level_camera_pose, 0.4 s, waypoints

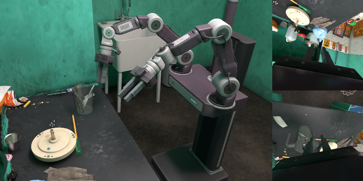R -175 695 1187, -16 90 -41, 72 -18 -67, 25. L -32 580 862, -67 48 -57, 65 1 -76, 29. Camera 896, 2 54 84, 100 -3 0
R456674547484590459572482433025 L492645466433548443565501424029

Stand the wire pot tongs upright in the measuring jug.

R467670549487591460571480433025
